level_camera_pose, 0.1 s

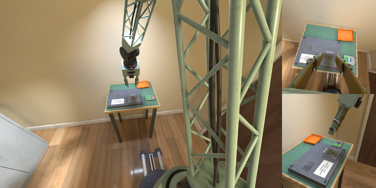R -82 496 677, -5 93 36, 99 0 15, 60. Camera 716, 0 67 74, 100 0 0
R479624419495593536599500515060

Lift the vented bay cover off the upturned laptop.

R479631419495593536599500515060
